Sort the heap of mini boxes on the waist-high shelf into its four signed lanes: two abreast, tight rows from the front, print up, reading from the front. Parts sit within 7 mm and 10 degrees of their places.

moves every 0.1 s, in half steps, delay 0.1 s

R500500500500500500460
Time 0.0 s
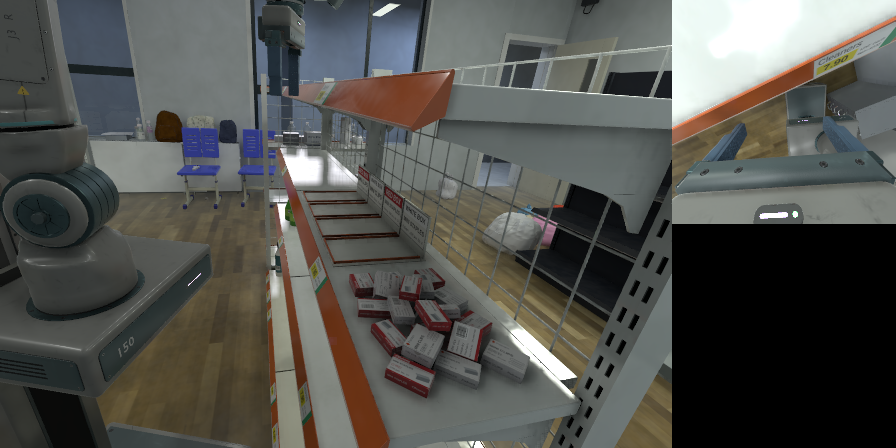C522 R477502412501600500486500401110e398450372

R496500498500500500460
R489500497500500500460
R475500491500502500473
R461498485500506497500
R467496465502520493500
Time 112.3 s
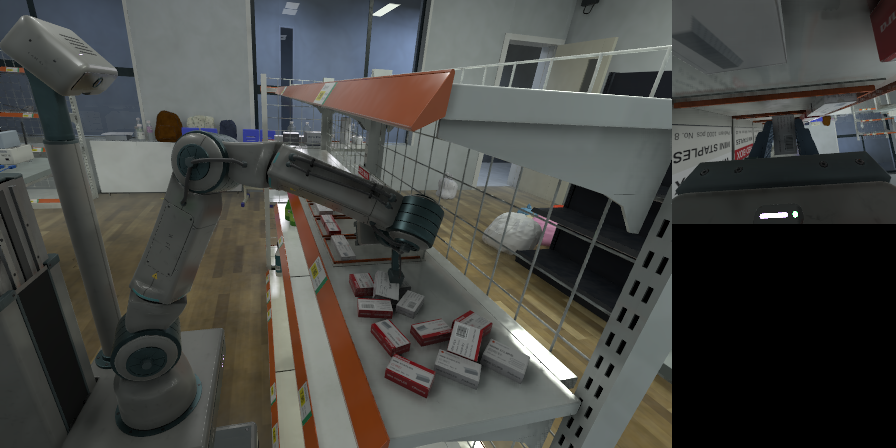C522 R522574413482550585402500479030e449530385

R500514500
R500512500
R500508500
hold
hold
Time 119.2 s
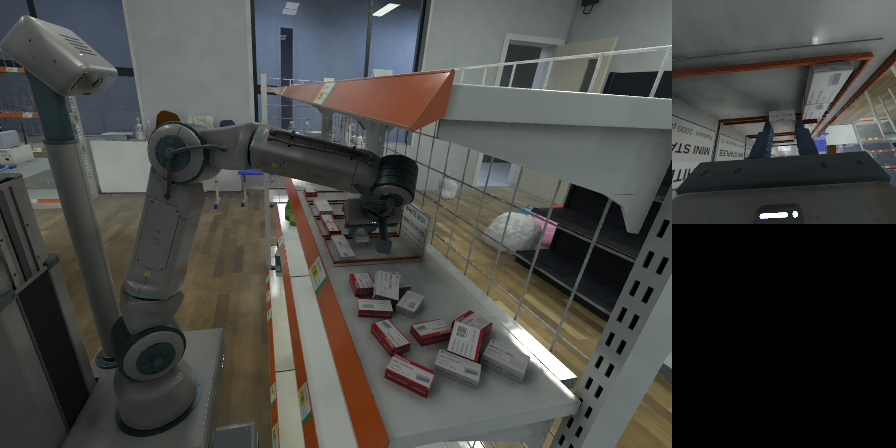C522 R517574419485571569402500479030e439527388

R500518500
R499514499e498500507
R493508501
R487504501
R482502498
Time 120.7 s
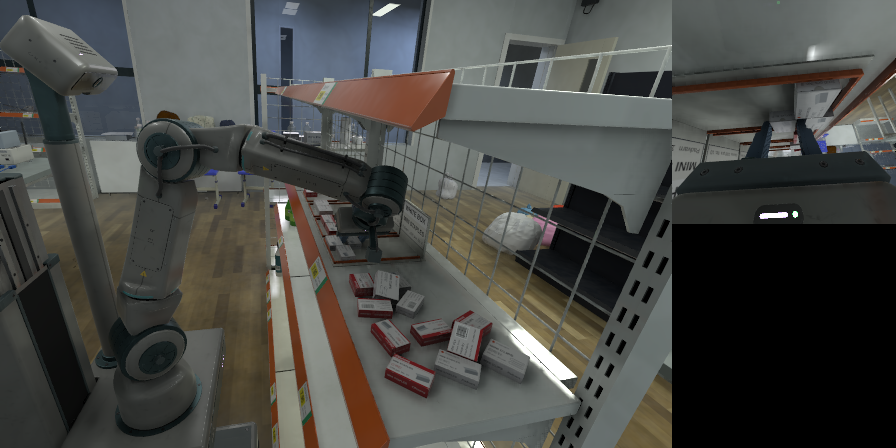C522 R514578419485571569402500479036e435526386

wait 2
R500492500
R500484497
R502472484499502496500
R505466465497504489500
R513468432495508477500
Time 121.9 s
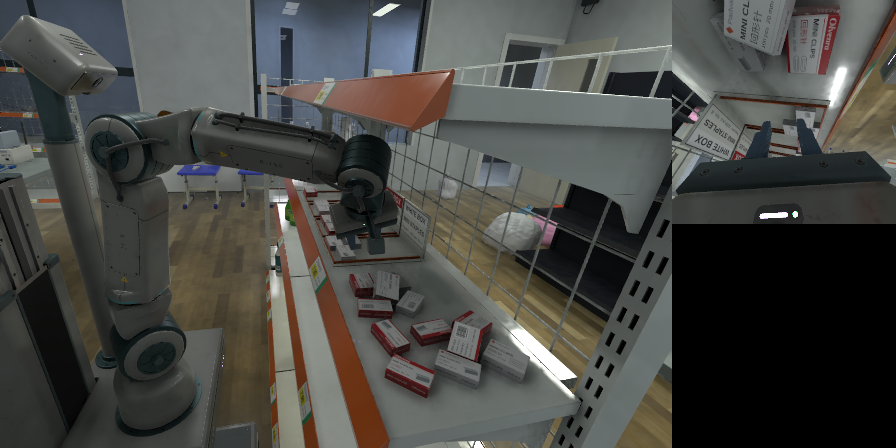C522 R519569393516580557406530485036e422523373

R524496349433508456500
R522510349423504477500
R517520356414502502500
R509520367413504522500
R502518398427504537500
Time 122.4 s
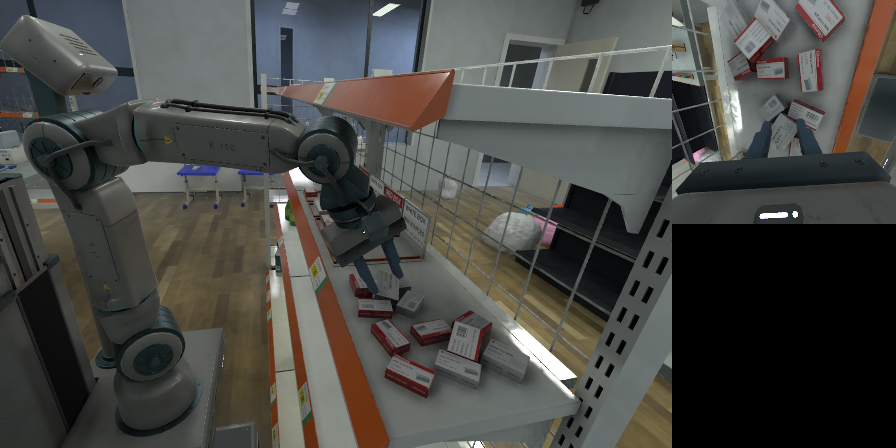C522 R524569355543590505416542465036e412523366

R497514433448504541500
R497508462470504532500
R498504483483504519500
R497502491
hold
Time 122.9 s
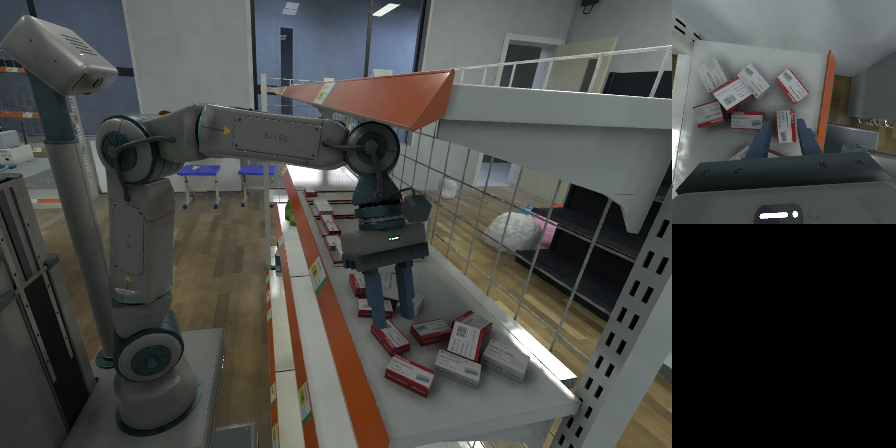C522 R524572338517592465409501458036e428524376

R500500500
hold
hold
hold
R500500500500500500506
hold
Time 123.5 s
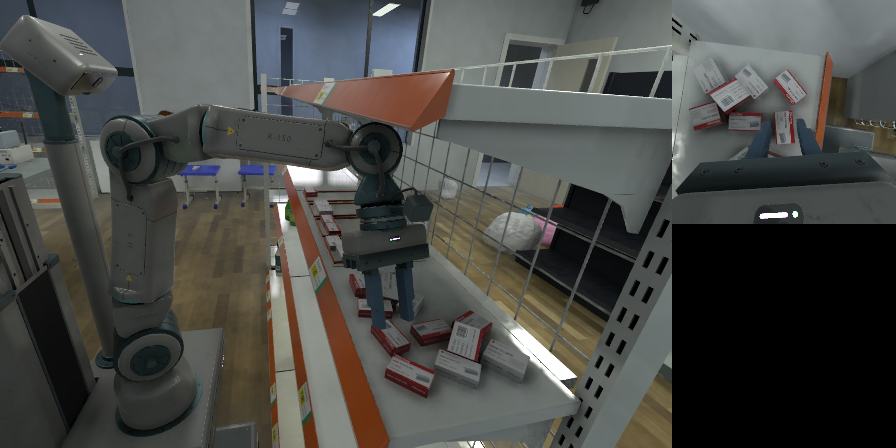C522 R524572338516592465409500458042e428524376

hold
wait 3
R500504500
R500510500
R500518500
R500524500500502500500
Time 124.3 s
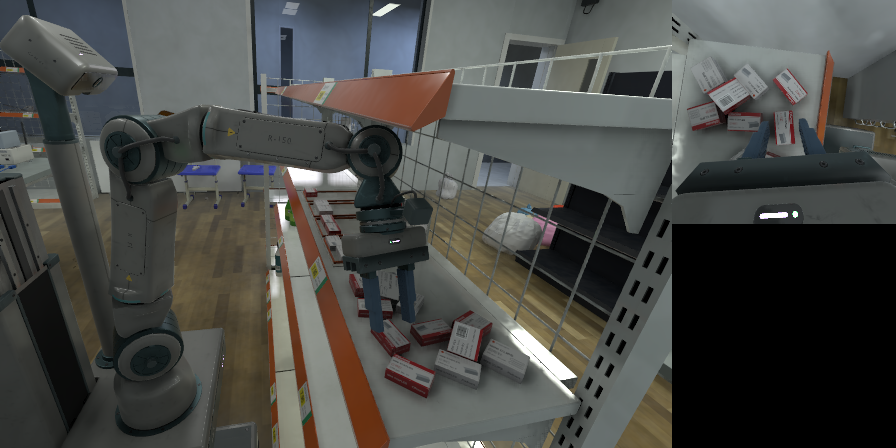C522 R524574338516592465409500458042e428524376

R500526500
R500526500
R500520500
R501512499
hold
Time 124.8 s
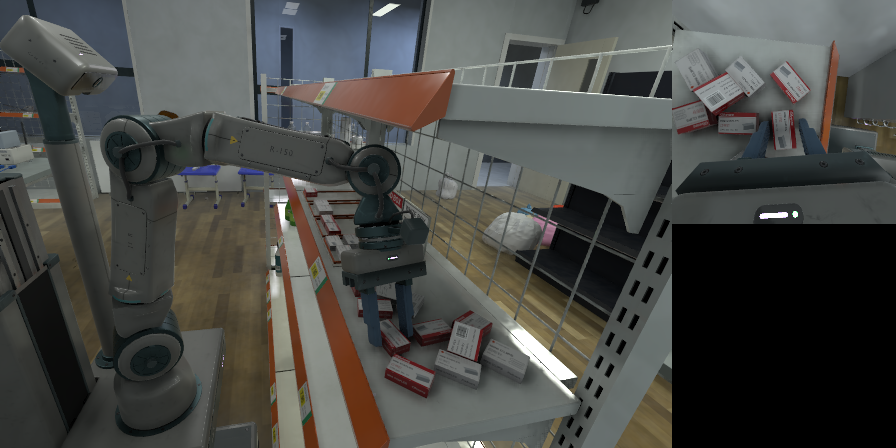C522 R524579338516592465409500459042e428524376

hold
hold
R499500501500500500480
hold
R500500500
hold
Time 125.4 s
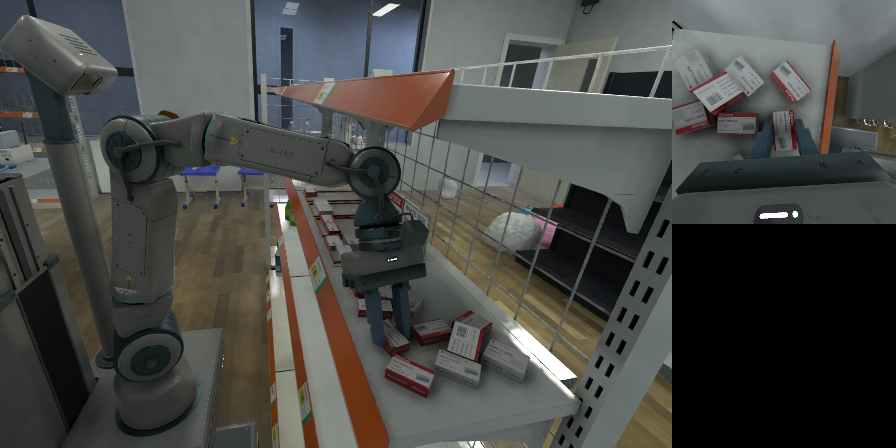C522 R524580338516592465409500459030e428524376

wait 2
R500492500
R500484503500498500500
R504472513502490496500
R508462528505478487500
R516458554506458475500
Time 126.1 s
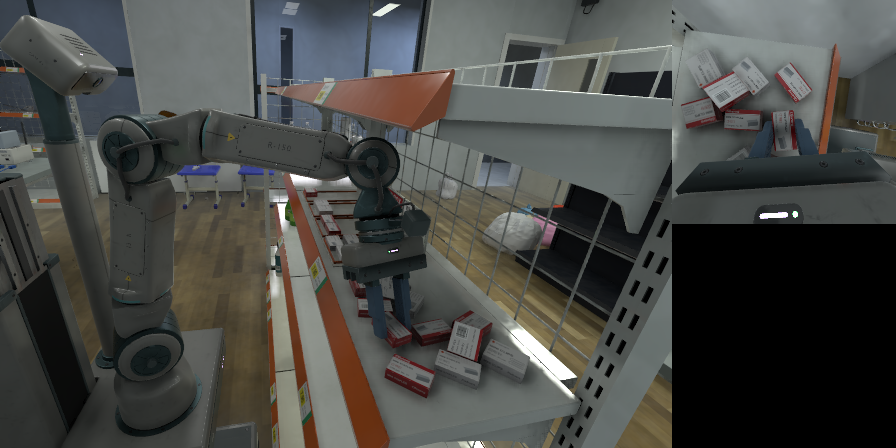C522 R524576340519592466411502455030e427524376

R522460581506438466500
R525458607499422462500e415504432
R523454622492414463500e431508431
R518466629484412471500e459508445
R513482629475414482500e485506467
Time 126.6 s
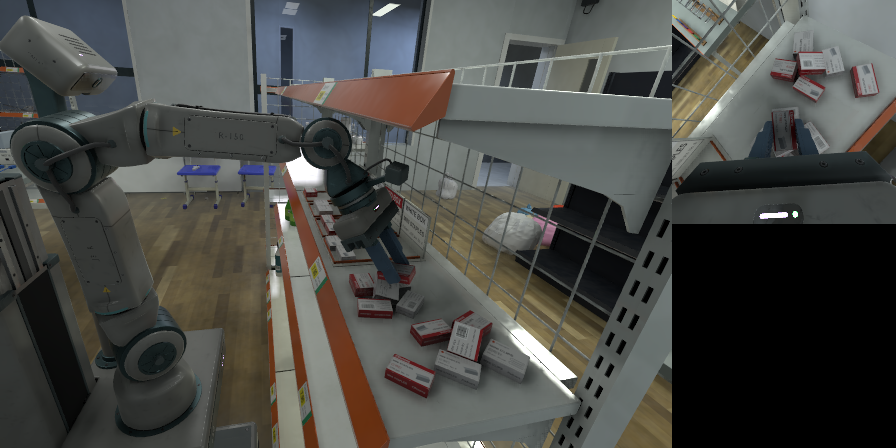C522 R530565364558581491457521412030e409524363

R506500636468414495500e512502486
R497512639462412503500
R488516641462410506500
R480518638463406505500
R472516635466404505500
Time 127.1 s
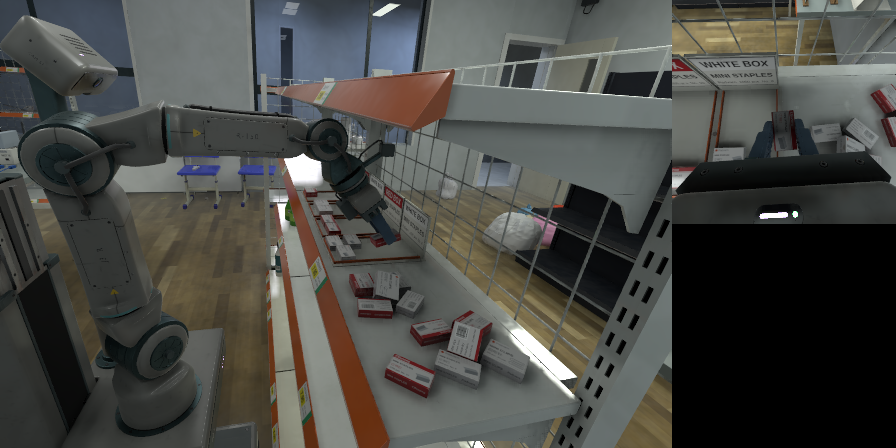C522 R530566399558581513533492406030e412524361

R466518635467404504500
R459516633473402504500
R453516631479400504500
R449514621486402511500
R450514609490410521500
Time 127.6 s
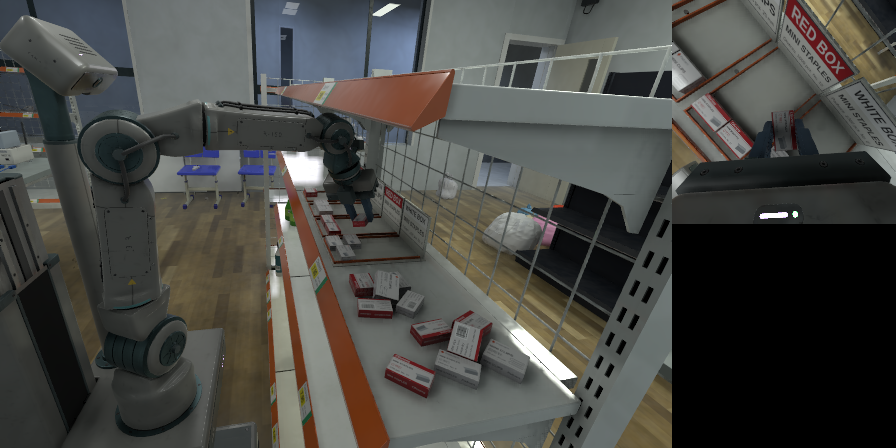C522 R520570433533588533592477468030e420523374

R456514584495426530500
R468512556499446531500
R481508529501466524500
R488504514500482514500
R494502506
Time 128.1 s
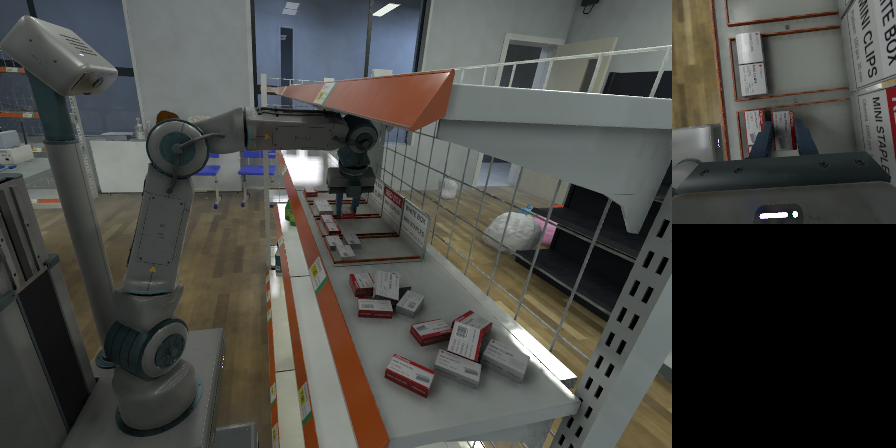C522 R511573450495592538598498519030e431527397

R497500500500498503500e503504511
R501500499
hold
hold
hold
hold
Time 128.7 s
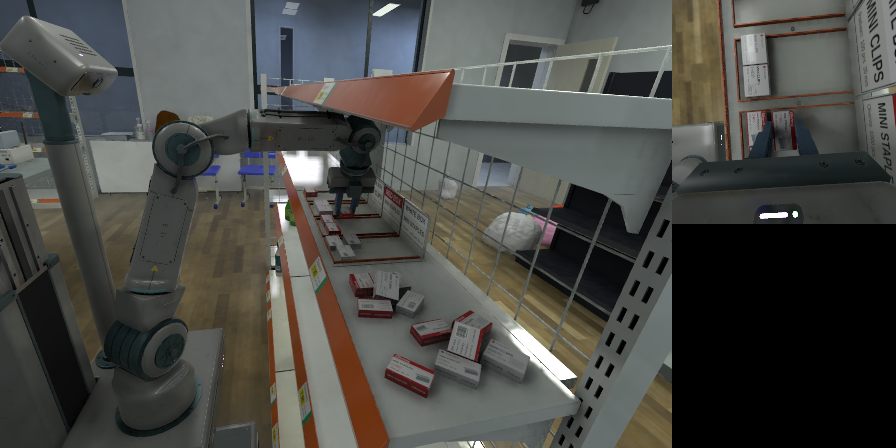C522 R511573450492592538598500521030e432528400

hold
R500508500
R500516500499502499500
R500520500
R499520499
R500516500
R497514500
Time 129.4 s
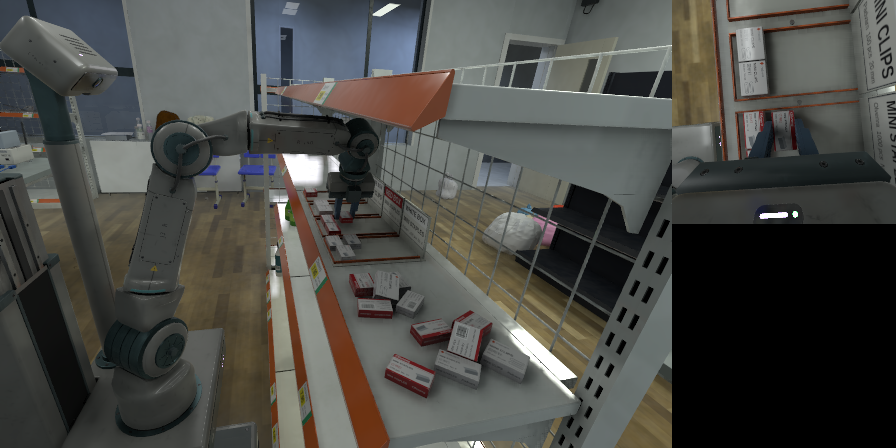C522 R511577450493593537598499520030e432528399

R493508501
R487504501
R483500500
R484502498
R492500497
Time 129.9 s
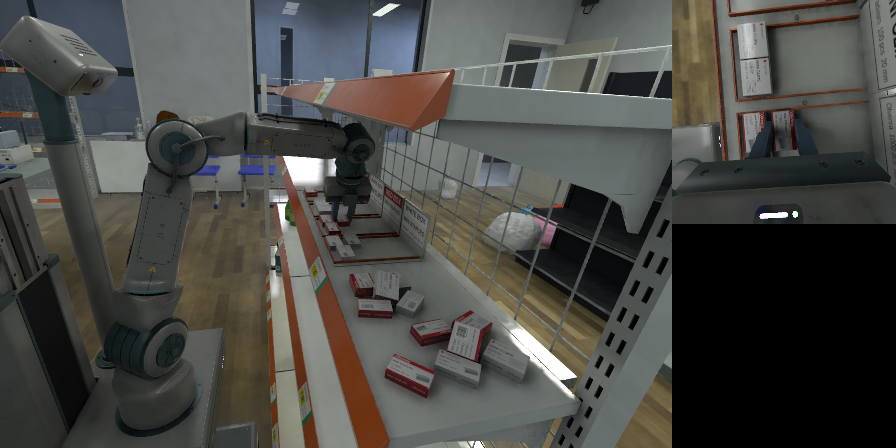C522 R508579451493593537598499520030e430527398

hold
hold
R500500500500500500510
R500500500500500500505
hold
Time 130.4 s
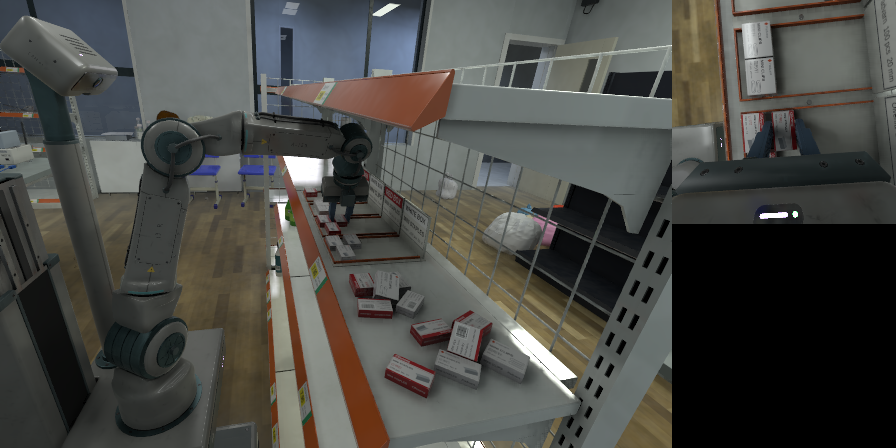C522 R507579450493593537598499520039e429527396

hold
hold
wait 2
R500492500
R500482497501500499500
R503468486502502493500
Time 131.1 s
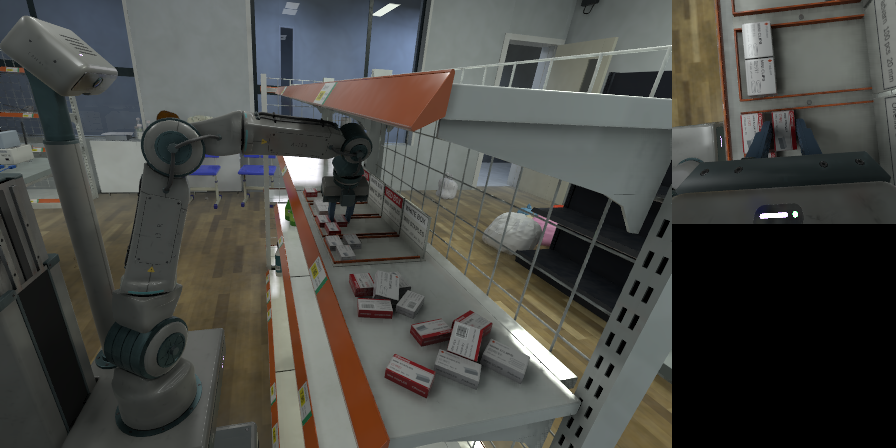C522 R507578450493593537598499520035e429527396

R509460469503506483500
R517464440505514470500
R525476407506524463500
R528484379506534469500
R528488365506542477500
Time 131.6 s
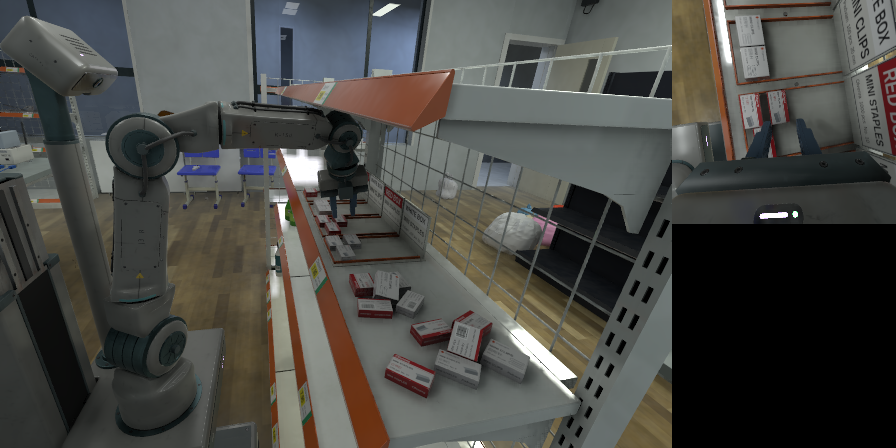C522 R511571435518590540597478507035e420523372

R529488359506550486500e459508390
R529488356509556492500e457512414
R527488358511560495500
R527488358516566496500
R526488356517572500500
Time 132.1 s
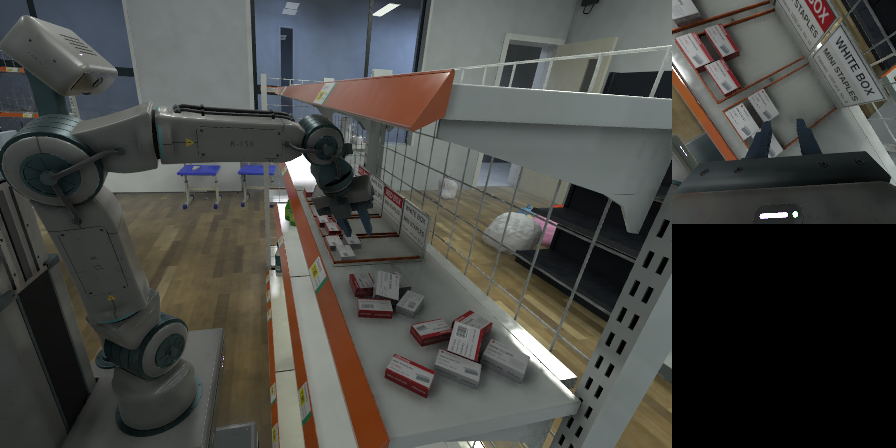C522 R518568403542585533589470466035e411525353

R524492355520574506500
R522496355520578512500
R522502352519584517500
R522510355519590520500
R520518353519594520500
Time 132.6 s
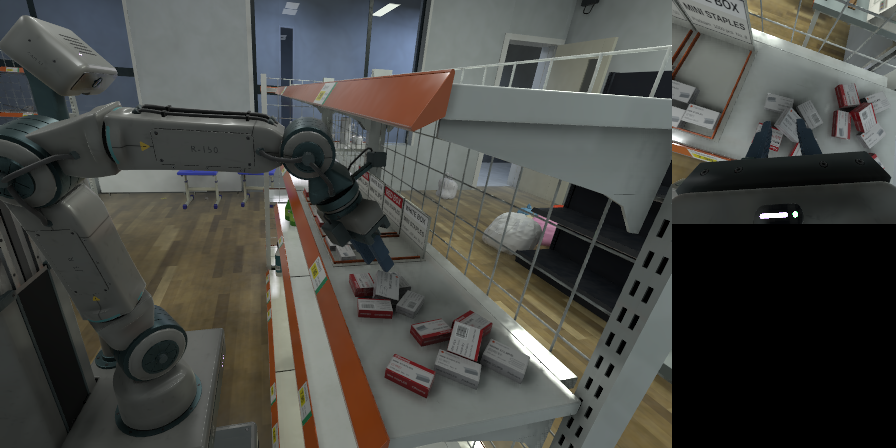C522 R523566365553584515548485413035e405525355

R517522356518598519500
R513522363514598517500
R511518384508588514500
R508514410503572511500
R505508442500546508500
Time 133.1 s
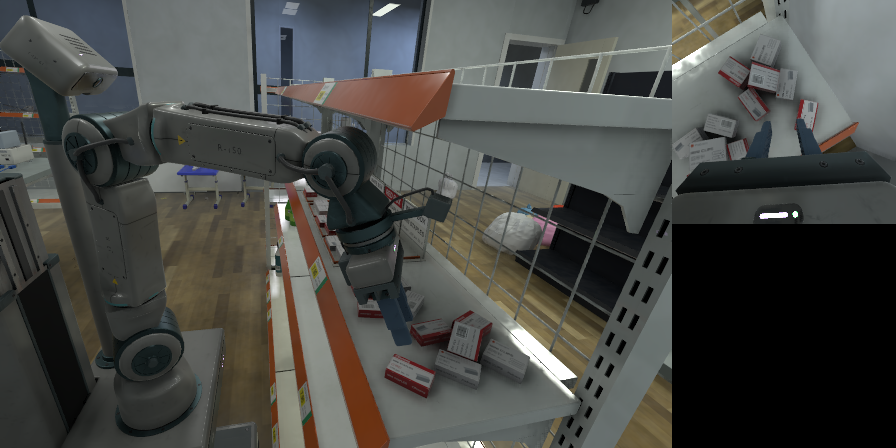C522 R526571330540591488468501405035e422523371

R503504469498524504500
R502500487499510501500
R500500497
hold
hold
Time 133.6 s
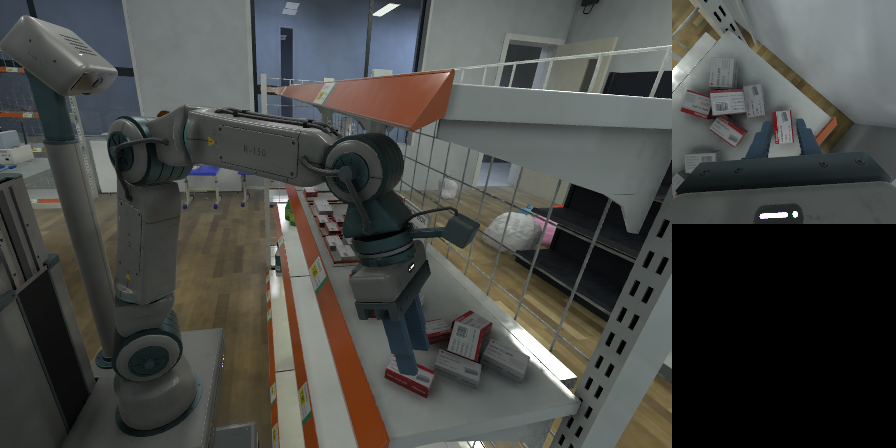C522 R527572322533592479447500415035e430524375

R501500501500500500507
hold
hold
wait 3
R500502500
R501508501
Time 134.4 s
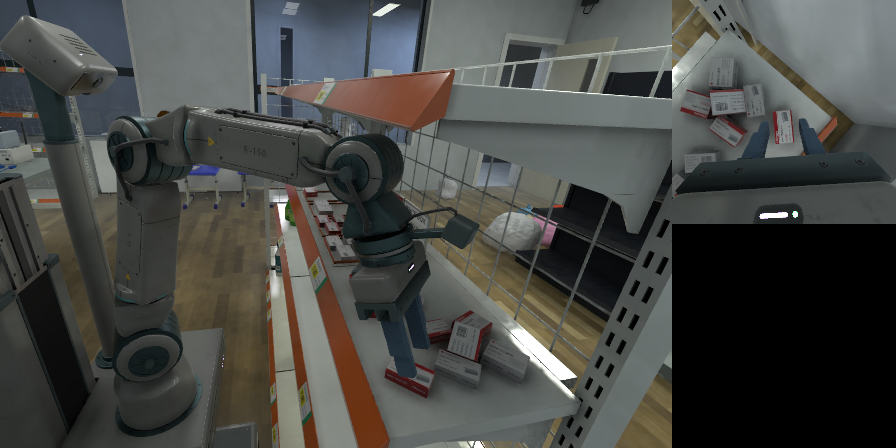C522 R527572322533592479447499415042e430524375

R503518500e504500507
R503524500500498500500e504500507
R501526501e501500504
R500524500
R500520500
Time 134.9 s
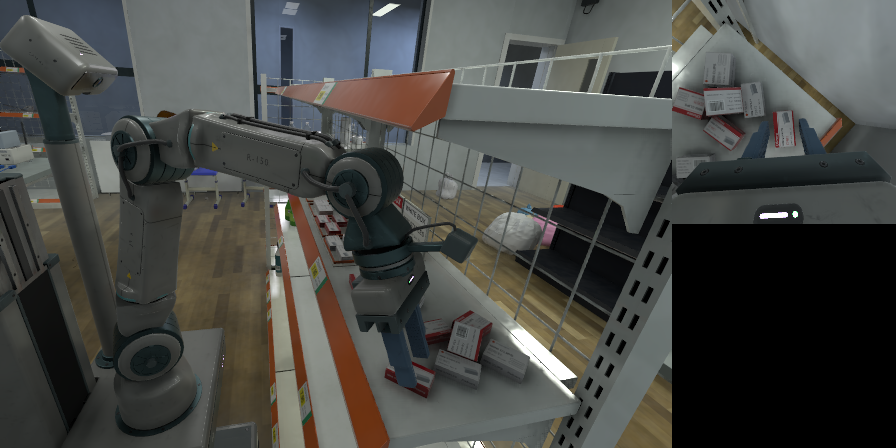C522 R528577322533592479448500415042e431524376

R500512500
hold
R500502500
hold
hold
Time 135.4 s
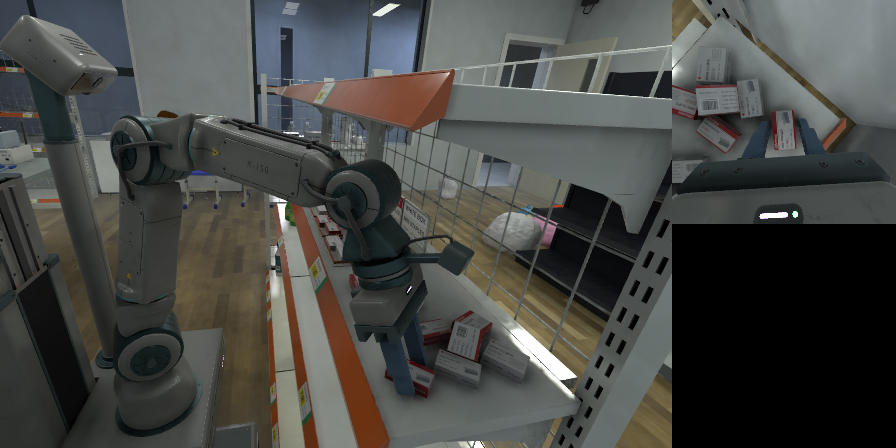C522 R528580322533592479448500415042e431524376

R500500500501500499480
hold
R499498499500500500500
hold
R500500500
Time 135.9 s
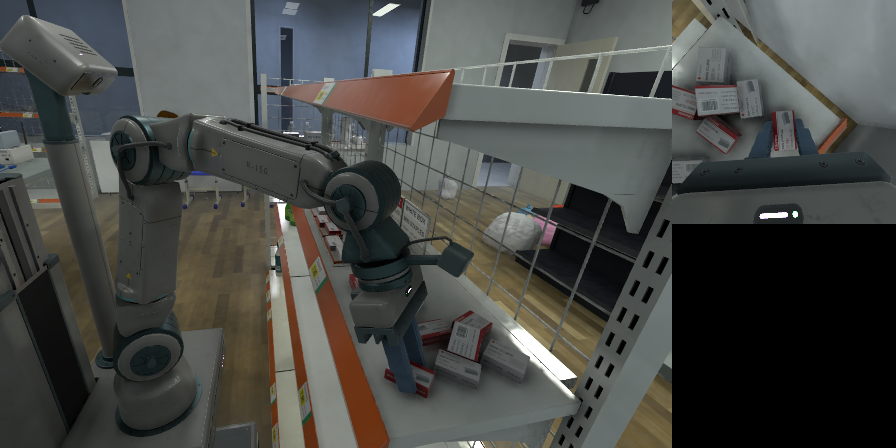C522 R528580322533592480448500415030e431524376

hold
R500500500500500500490
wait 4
R500494500
R500484503
R498472513501502499500
R498462527503504494500
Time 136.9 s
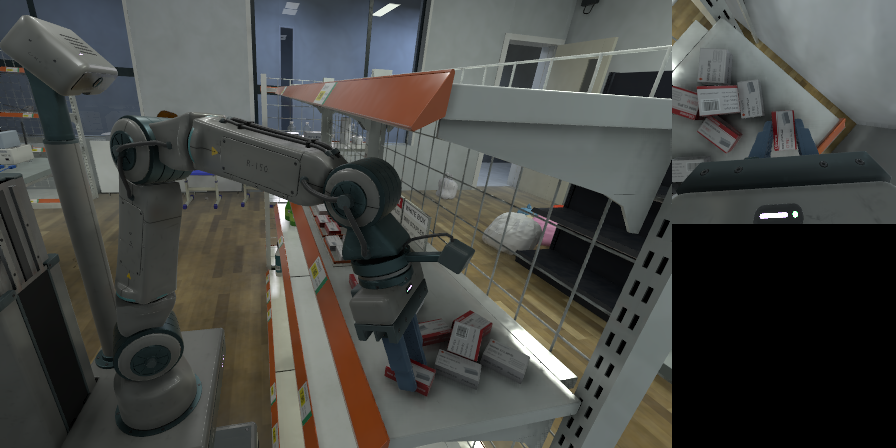C522 R528578322533592480448500415030e431524376

R496464554505510487500
R494470580508514479500
R493474606510516473500
R493470620513518471500
R492468627515520472500
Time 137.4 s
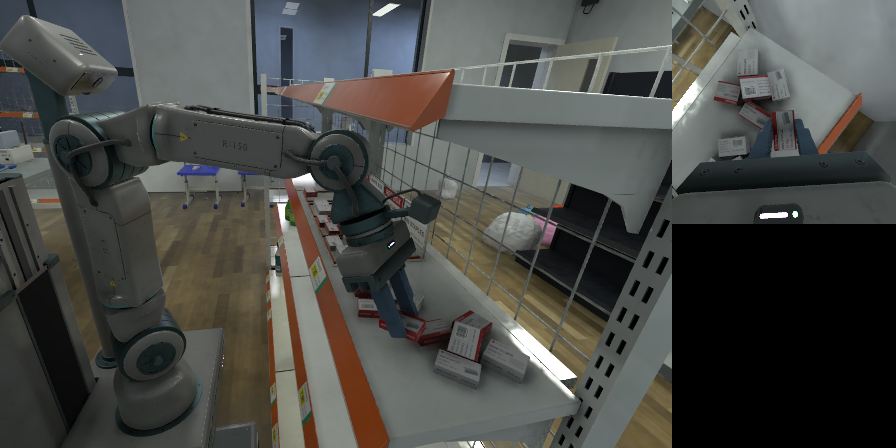C522 R527570338544588481441512420030e415523366

R489470630515520475500
R489480630515520478500
R489492630515520483500
R486504630513522493500
R484512628511524503500
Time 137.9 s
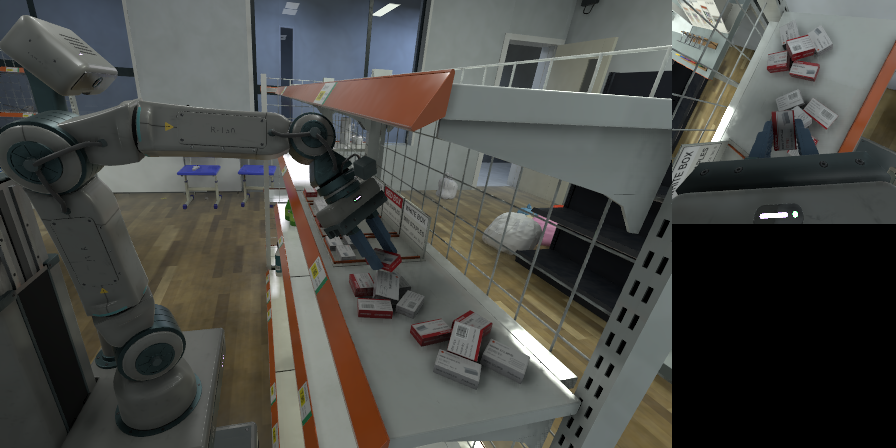C522 R524564371558579482433534434030e405524362

R483516627508526509500
R483518627507526513500
R480518627507526516500
R480518627504528521500
R476518623499530531500
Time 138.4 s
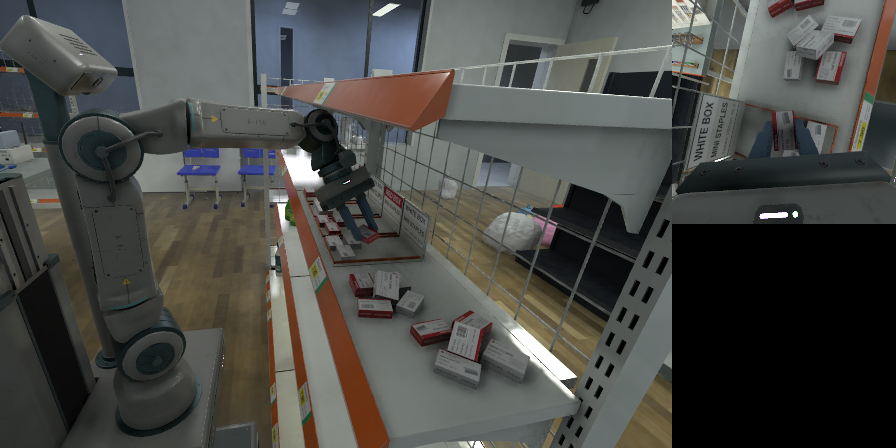C522 R520568404548585476418533454030e416523375

R476520617493532539500
R478518599492528538500e588534604
R481514576494522531500
R486508546497514520500
R494506523498508510500
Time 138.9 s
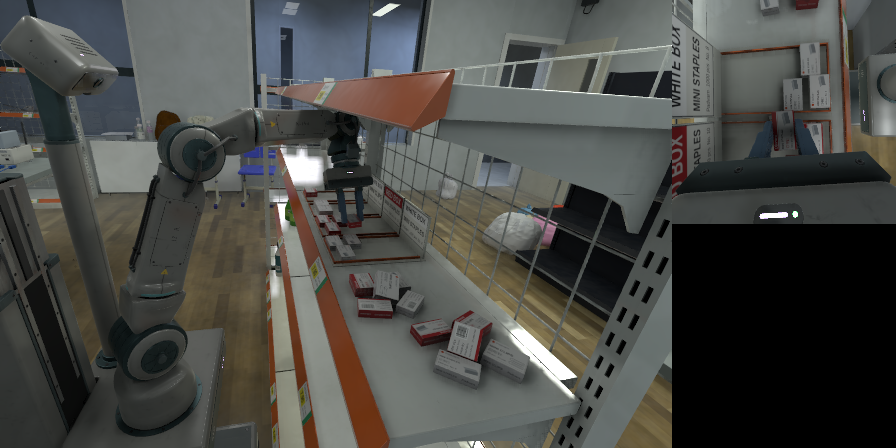C522 R514572431514592464403506475030e437529398

R498504507
hold
R500500500499500501500
hold
R500500500500500500500
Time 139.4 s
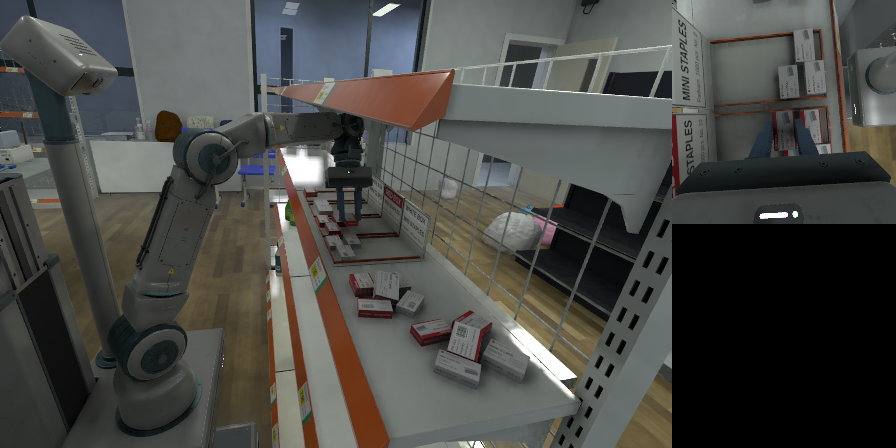C522 R513573435508592463402500479030e441531402

hold
hold
hold
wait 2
R504504499
R504510499501502499500
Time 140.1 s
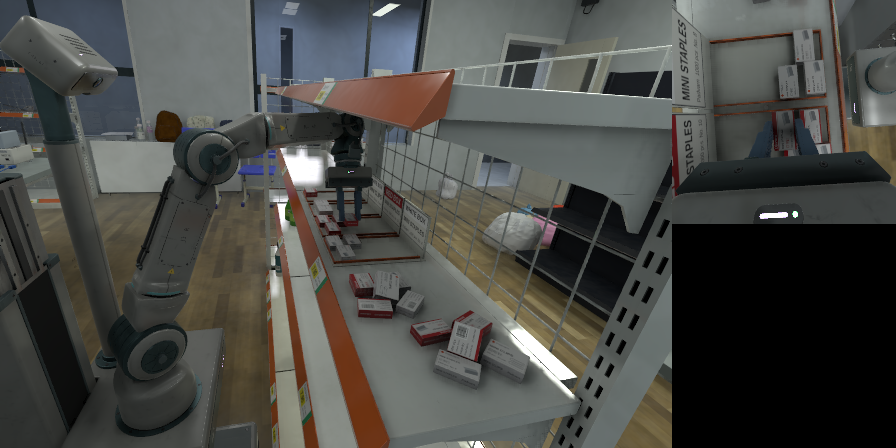C522 R514573435509592463402501479030e440531402

R504516499
R500516500
R500512503
R498508504
R498506504
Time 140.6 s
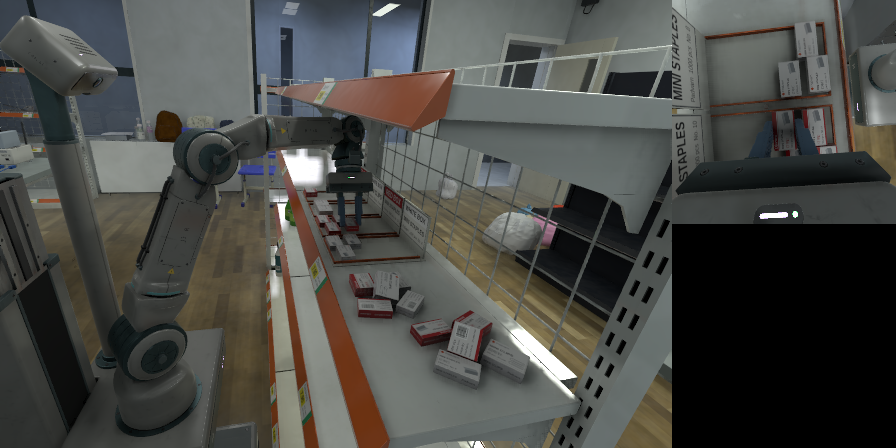C522 R514576435509593463402501480030e440531402

R500508503
R500508500
R499510499
R494506497
R487504495
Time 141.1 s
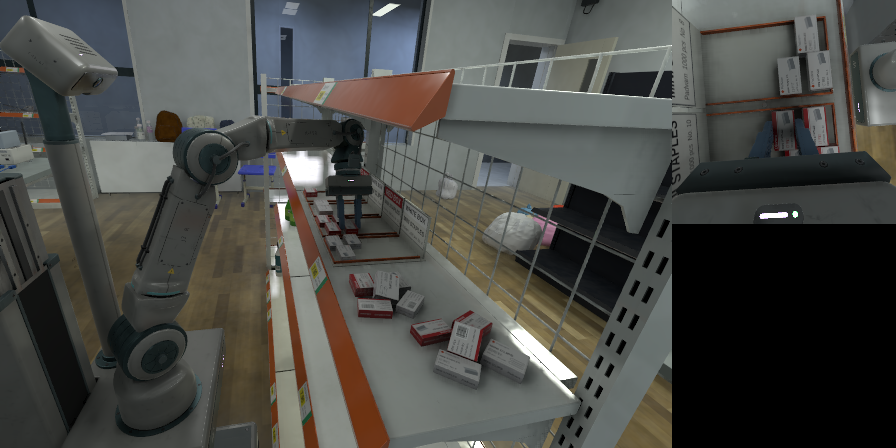C522 R514579435509593463402501480030e440531402

R485500495
R485502495
hold
R496500498
hold
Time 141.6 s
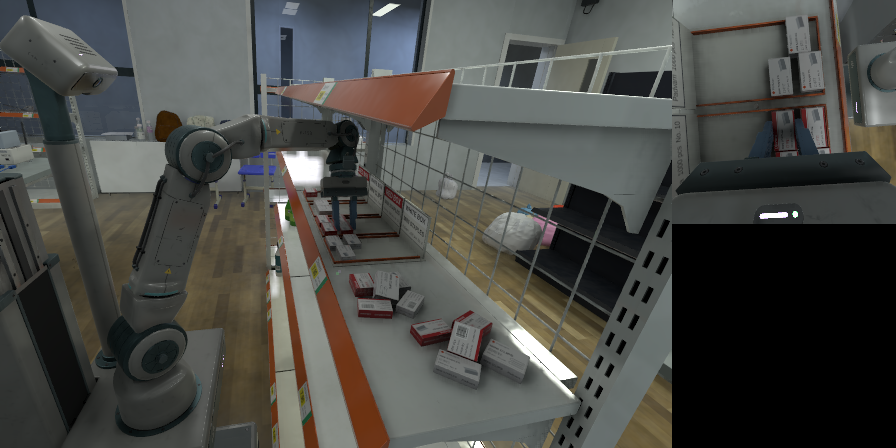C522 R511579434509593463402501480030e438530400

hold
hold
R500500500500500500510
R500500500500500500505
hold
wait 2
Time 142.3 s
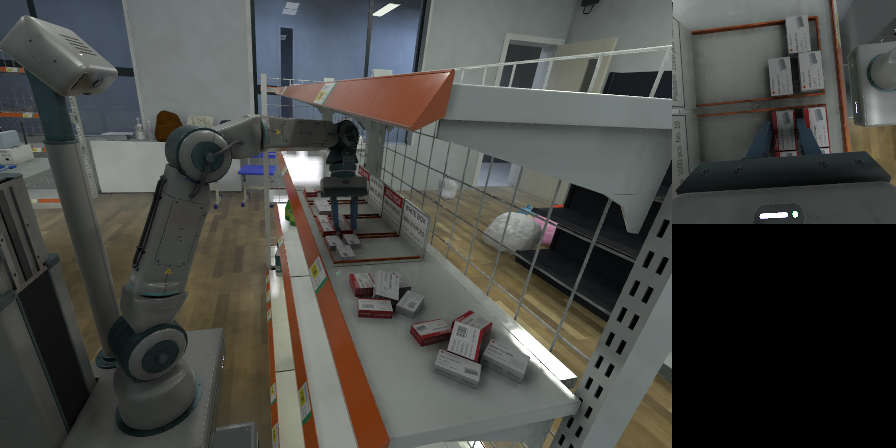C522 R511579434509593463402501480035e438530400

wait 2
R501492499
R502484496
R506472489502502496500
R515464475503506489500
R529468450508514476500
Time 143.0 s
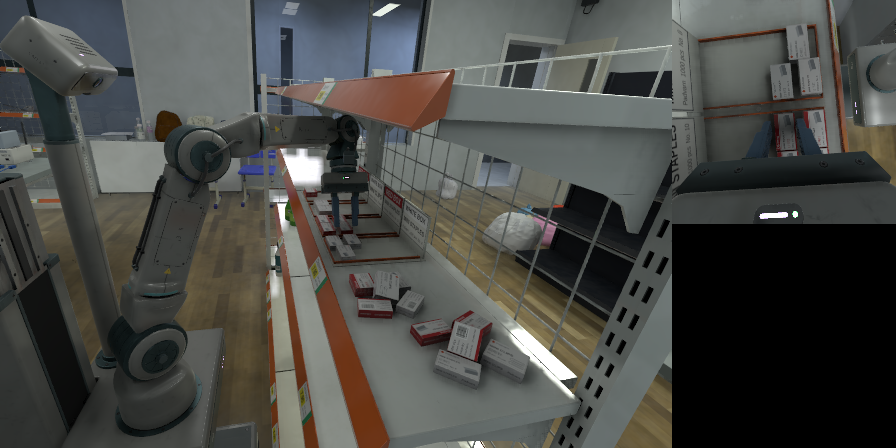C522 R512575433510593464402503481035e438529399

R543478426512520466500
R553486405516526459500
R560492392522530457500
R563498387526532461500
R565498385532532467500
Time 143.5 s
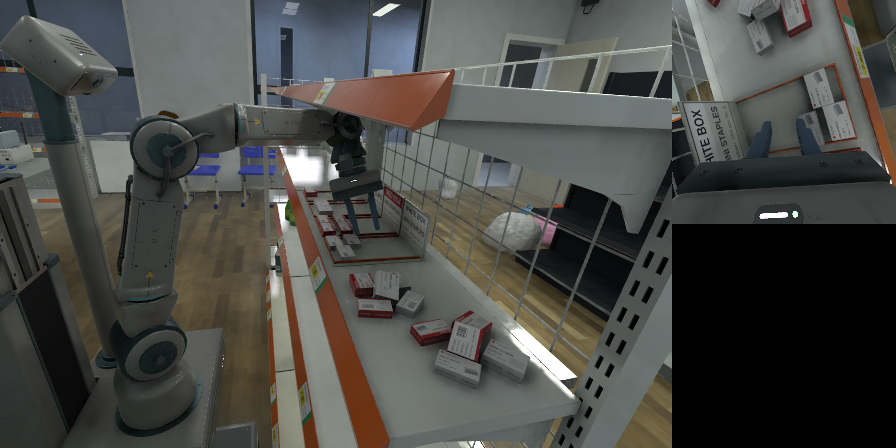C522 R525571408534590473408538508035e427524384

R563500387536532474500
R560500387539532480500
R559500388540532487500
R559500388541532491500
R558502387542532498500
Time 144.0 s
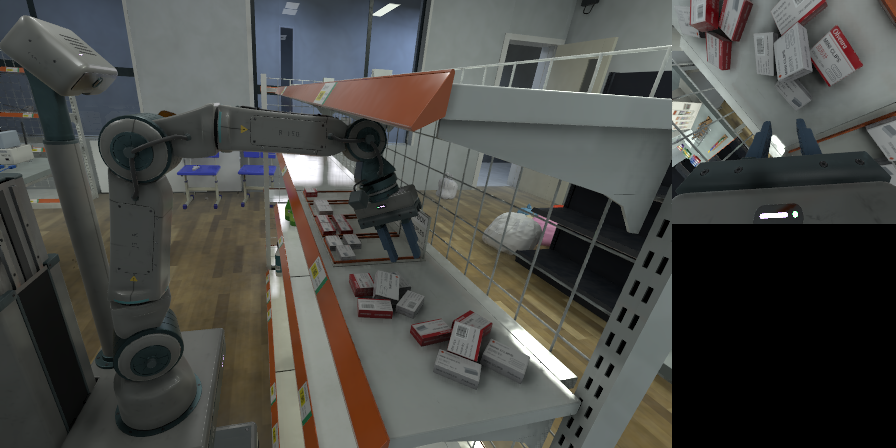C522 R539571382543590490421543543035e426524378

R556504388544532505500
R555504392545532512500
R550502399545530518500
R540504415538524519500
R531504434529518516500
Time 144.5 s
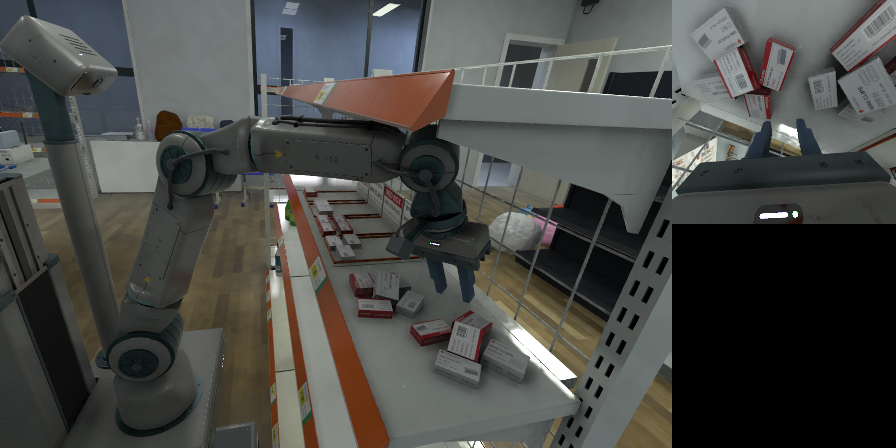C522 R554572352534593516436510576035e453531375

R519502459518512510500
R512500478510506504500
hold
R501500499
hold
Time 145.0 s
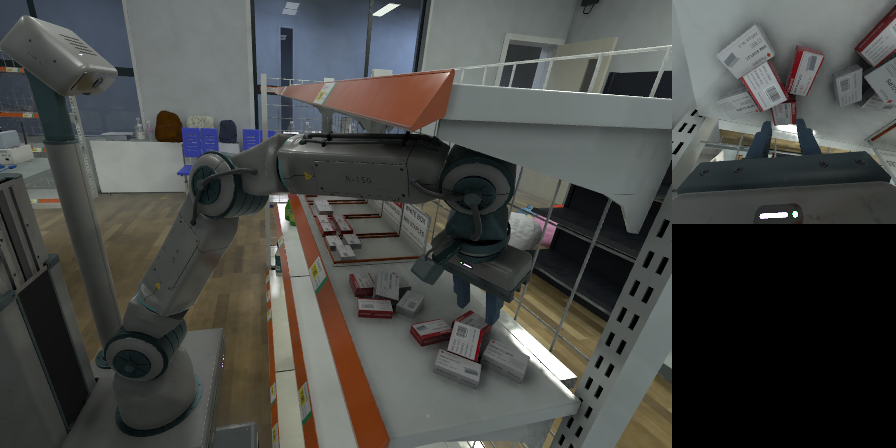C522 R556572346531592523440500580035e461536371

hold
R500500500500500500509
hold
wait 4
R499504501
R499508501
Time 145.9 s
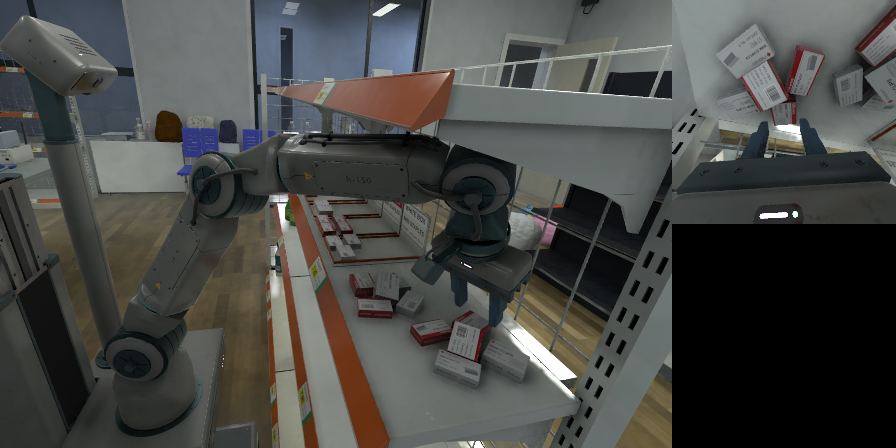C522 R556572347531592523440500580044e461536371

R499518501
R499526501499500501500
R499530501
R500526500
R500520500
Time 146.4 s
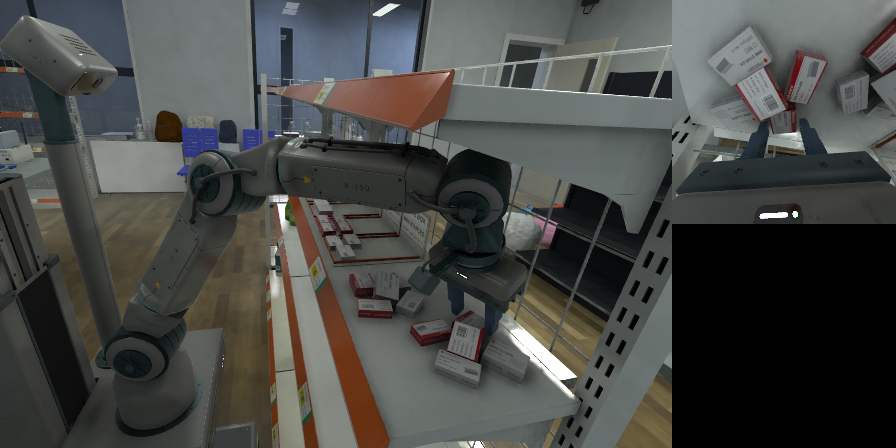C522 R556577347530593522440500580044e460535372

R500512500
hold
hold
hold
hold
R500500500500500500485
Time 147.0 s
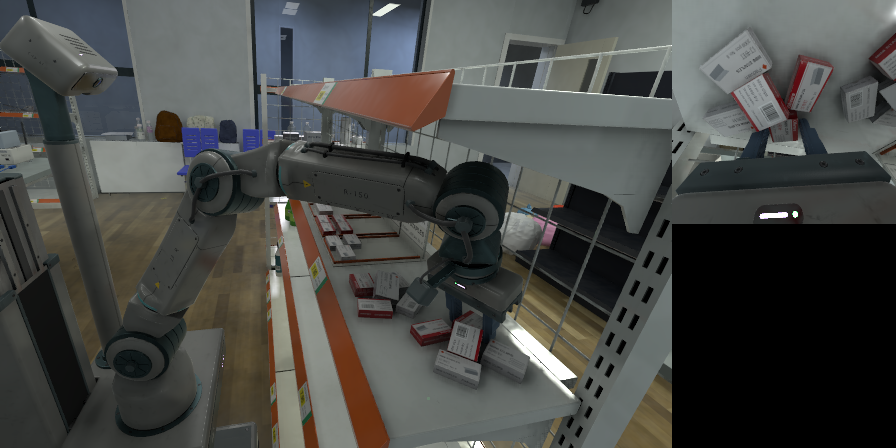C522 R556580347530593522440500580044e460535372

hold
hold
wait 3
R500494500
R501486501
R498472507500496500500
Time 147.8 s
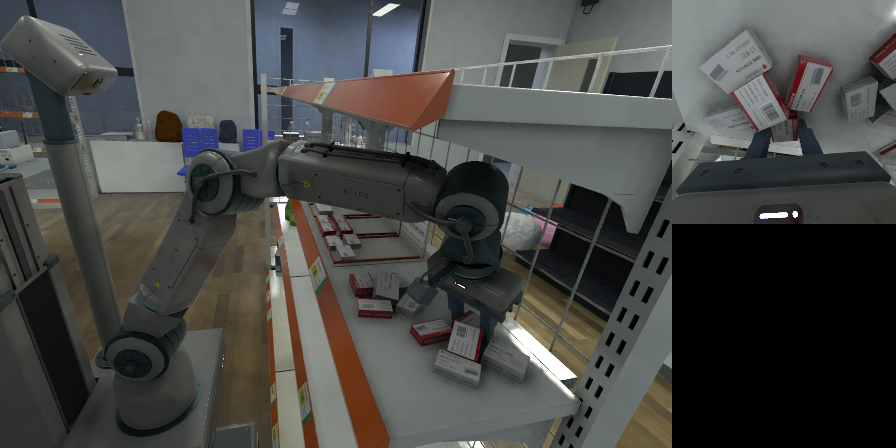C522 R556580347530593522440500580037e460535372

R493464518500492500500
R482470542499480499500
R473484567496468496500
R464492593494454494500
R457492608494446494500
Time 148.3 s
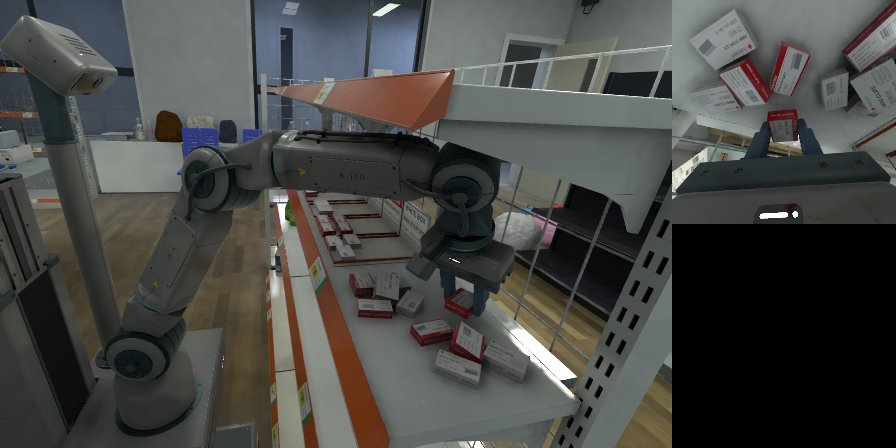C522 R553573355528593525430502572037e456533374

R452494618494440494500
R451498622496440493500
R452502621497440491500
R452504621500440492500
R452508615502442493500
